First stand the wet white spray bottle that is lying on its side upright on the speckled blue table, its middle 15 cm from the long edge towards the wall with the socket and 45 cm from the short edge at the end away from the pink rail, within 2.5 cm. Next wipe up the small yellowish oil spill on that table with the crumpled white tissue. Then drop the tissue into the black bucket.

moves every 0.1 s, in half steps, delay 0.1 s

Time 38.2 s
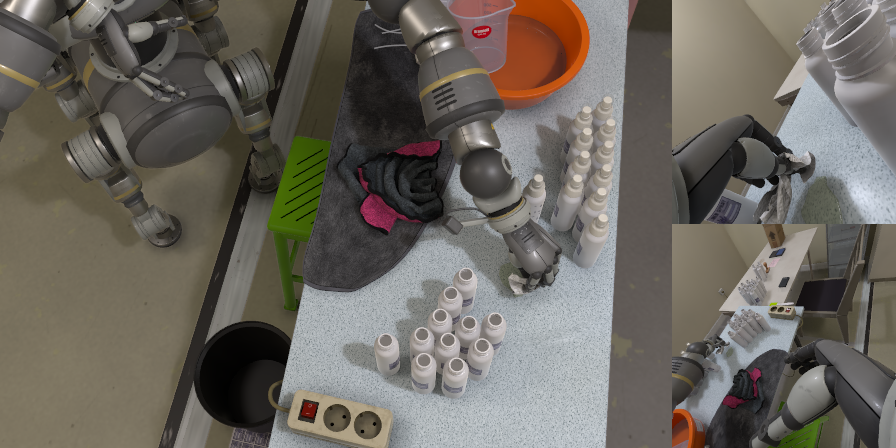C564 R425722420580555525496546411080t513490603i518589604m503590605r489590602l476588586e350721373 L547798363514598483441522578000t511461605i520458605m501459606r489462602l477460592e501741460

L490524497
L490532497
L490534497
L494528499
L496518501
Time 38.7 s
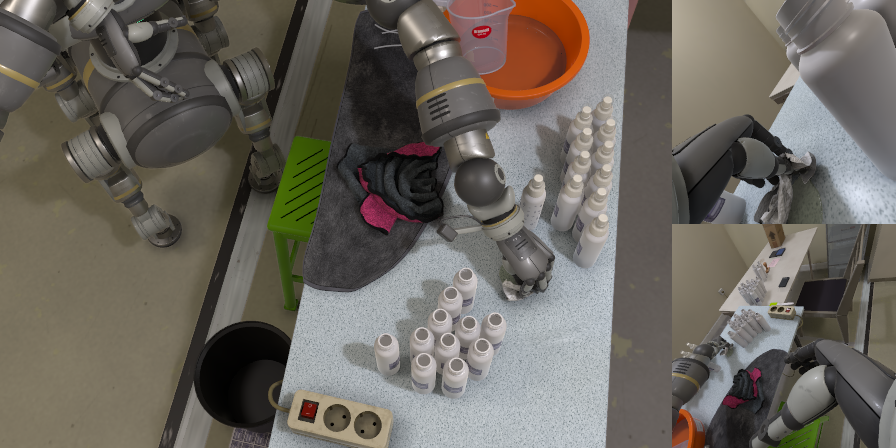C564 R425722420580555525496546411080t513490603i518589604m503590605r489590602l476588586e350721373 L545804362514598483441522578000t511461605i520458605m501459606r489462602l477460592e500743459

L483508501
L467506503
L461506518
L466506534
L483506543
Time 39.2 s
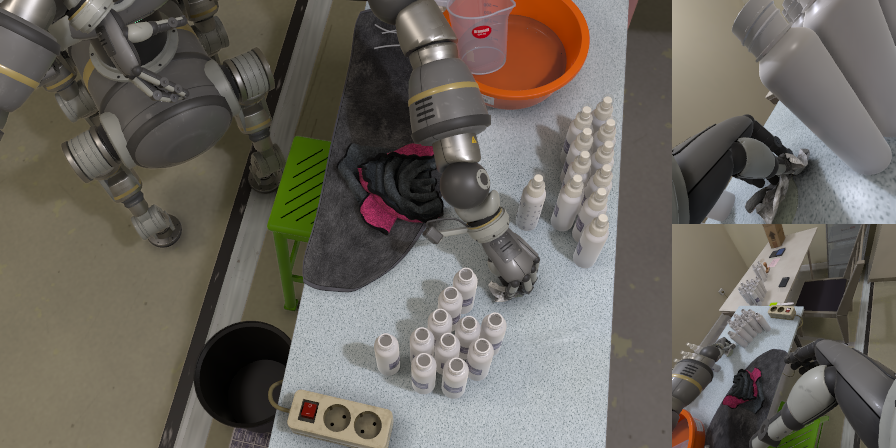C564 R425722420580555525496546411080t513490603i518589604m503590605r489590602l476588586e350721373 L540806362514597483441522578000t511461605i520458606m501459606r489462602l477460592e501741461

L500506543
L519506531
L534506514
L541506491
L538506474
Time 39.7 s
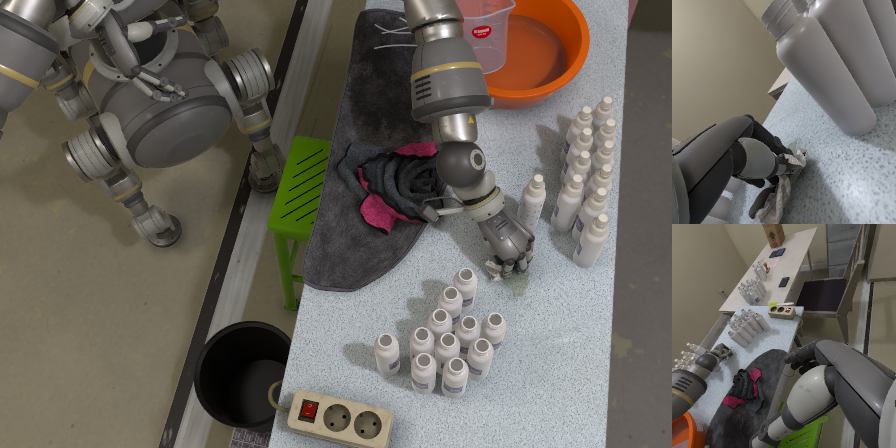C564 R425722420580555525496546411080t513490603i518589604m503590605r489590602l476588586e350721373 L540806371514597482441522578000t511461605i520458605m501459606r489462602l477460592e505740469

L524506462
L507506457
L487506467
L471506482
L462506504
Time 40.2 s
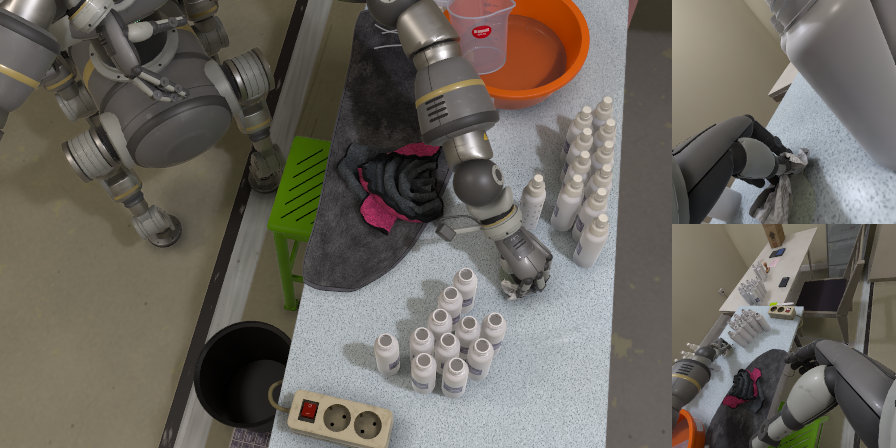C564 R425722420580555525496546411080t513490603i518589604m503590605r489590602l476588586e350721373 L544806363514598483441522578000t511461605i520458605m501459606r489462602l477460592e500742459

L463506524
L474506538
L489506544
L508506537
L525506526
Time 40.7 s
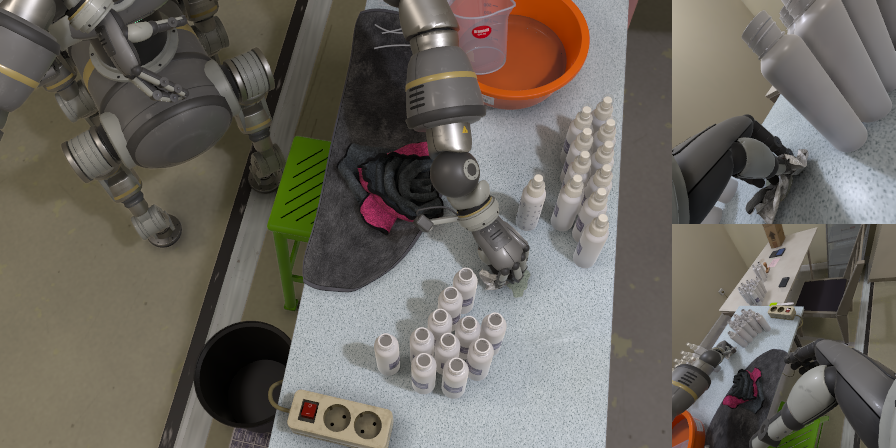C564 R425722420580555525496546411080t513490603i518589604m503590605r489590602l476588586e350721373 L537806367514597482441523578000t511461605i520458605m501459606r489462602l477460592e504738466

L536506505
L542506486
L532506466
L518506458
L498506461
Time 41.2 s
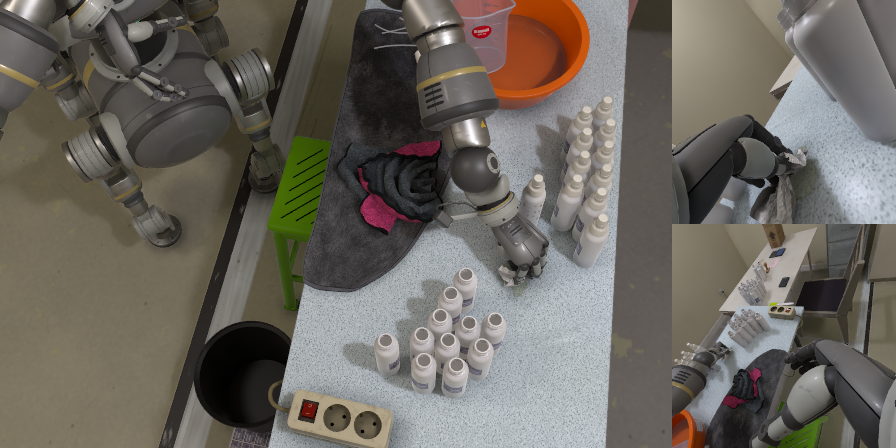C564 R425722420580555525496546411080t513490603i518589604m503590605r489590602l476588586e350721373 L545806368514598483441522578000t511461605i520458605m501459606r489462602l477460592e502740463

L481506472
L465508491e502504503
L459506512e518502529
L466506531e524498545
L479506541
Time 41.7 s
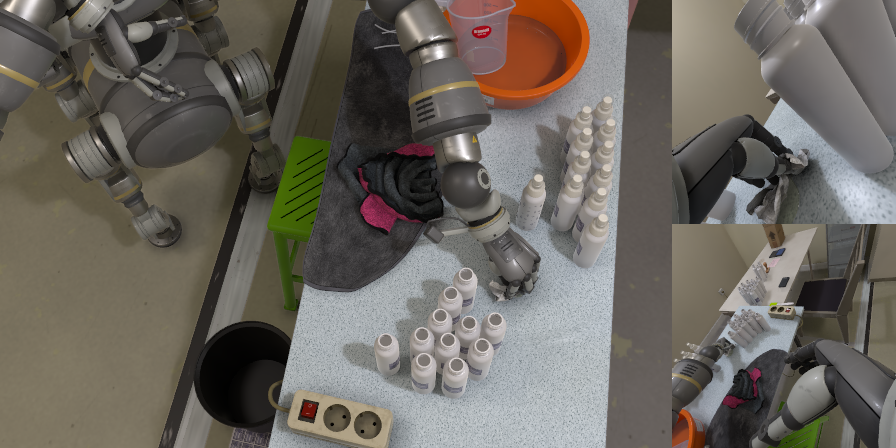C564 R425722420580555525496546411080t513490603i518589604m503590605r489590602l476588586e350721373 L539806363514597483441522578000t511461605i520458606m501459606r489462602l477460592e501741461

L499506541
L516506533
L531506514
L539506495
L536506475
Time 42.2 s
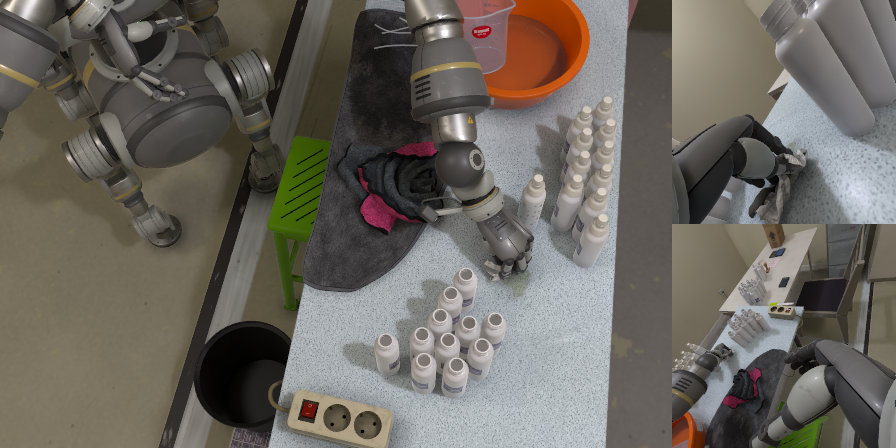C564 R425722420580555525496546411080t513490603i518589604m503590605r489590602l476588586e350721373 L540806371514597482441522578000t511461605i520458605m501459606r489462602l477460592e505740469

L529506462
L508506458
L490506465
L473506481
L462506499
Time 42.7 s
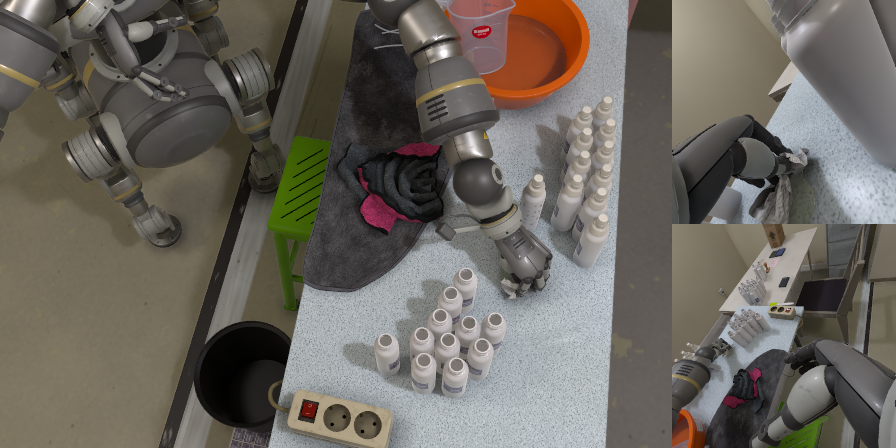C564 R425722420580555525496546411080t513490603i518589604m503590605r489590602l476588586e350721373 L545806363514598483441522578000t511461605i520458605m501459606r489462602l477460592e500743459

L463506521
L470506536
L482506526
L493506510
hold
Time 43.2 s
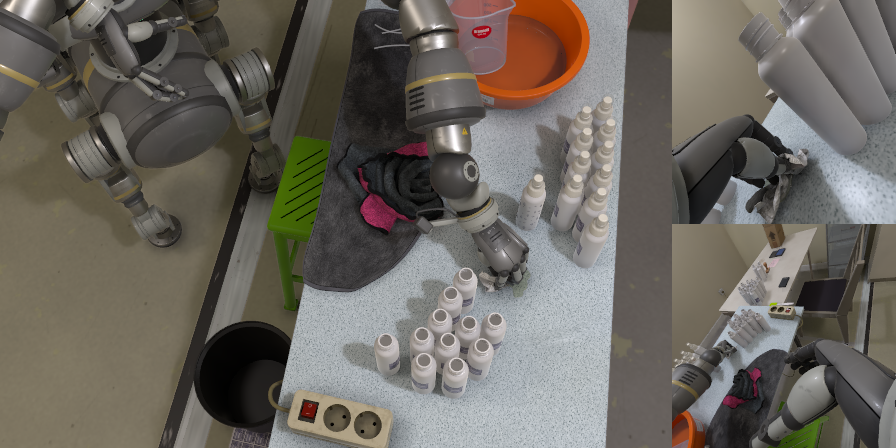C564 R425722420580555525496546411080t513490603i518589604m503590605r489590602l476588586e350721373 L536806367514597482441523578000t511461605i520458606m501459606r489462602l477460592e503739465

hold
hold
L505506519
L512506531
L528506526
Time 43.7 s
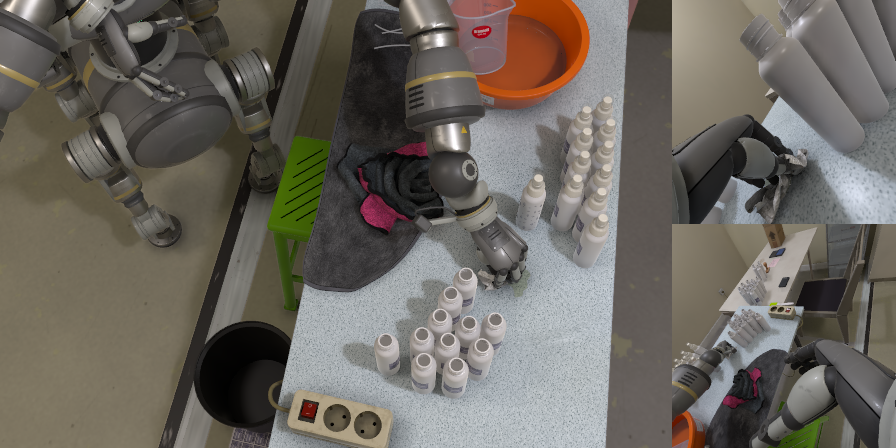C564 R425722420580555525496546411080t513490603i518589604m503590605r489590602l476588586e350721373 L536806368514597483441522578000t511461605i520458606m501459606r489462602l477460592e504739467

L536506508
L539506485
L534506469
L520506460
L501506459
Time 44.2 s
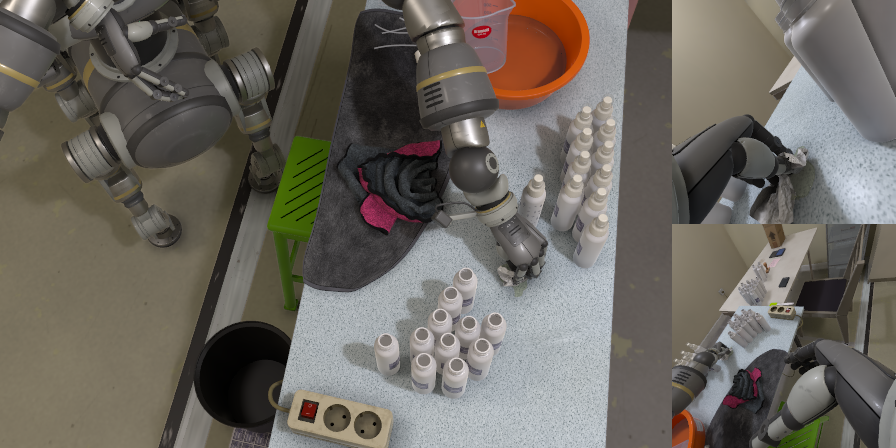C564 R425722420580555525496546411080t513490603i518589604m503590605r489590602l476588586e350721373 L544806369514597483441522578000t511461605i520458605m501459606r489462602l477460592e503740464

L482508471e487514477
L467508487e500508503
L461508512e514496525
L462506529
L478506540
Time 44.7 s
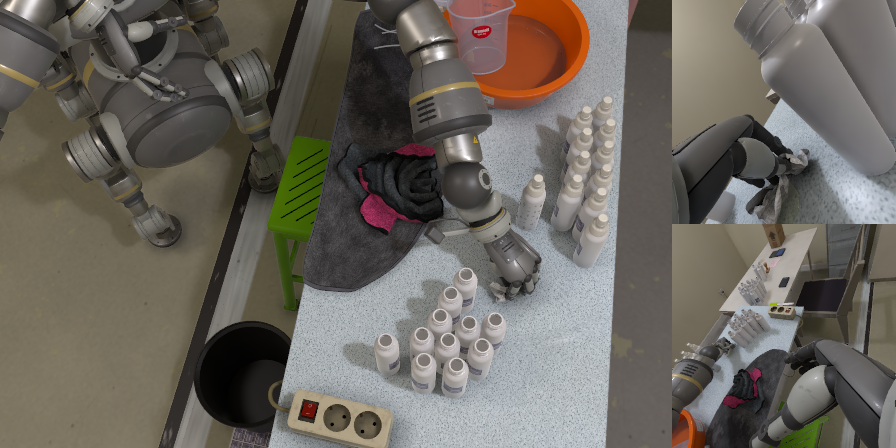C564 R425722420580555525496546411080t513490603i518589604m503590605r489590602l476588586e350721373 L540806363514597483441522578000t511461605i520458606m501459606r489462602l477460592e501742461

L494506542
L514506535
L530506520
L540508497
L539508478
